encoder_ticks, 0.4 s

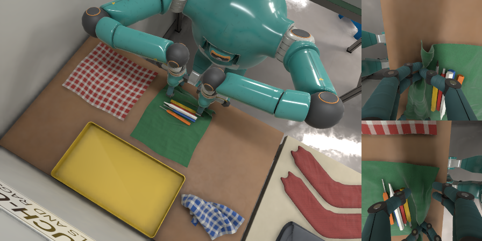R joints 117 58 -64 129 103 -95 -82, 367 -83 844, -5 0 -100, -100 0 5, 43, tips 0 -30 145, 12 29 147, -12 29 147. L joints 145 54 -99 125 -71 69 94, 376 49 823, -3 1 -100, 100 0 -3, 0, tips 0 4 142, 12 -7 145, -12 -6 145. Torso joints 311. Base. Camera 749 88 1669, -31 -10 -95, -48 87 7
3376,2713,1322,3513,3224,966,1115,43,0,-30,145,12,29,147,-12,29,147,3693,2666,918,3471,1238,2836,3117,0,0,4,142,12,-7,145,-12,-6,145,311,0,0,2048

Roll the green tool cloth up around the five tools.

3372,2715,1321,3515,3222,967,1114,43,0,-30,145,12,29,147,-12,29,147,3693,2666,917,3473,1236,2835,3119,0,0,-9,135,12,5,140,-12,5,139,311,0,0,2048
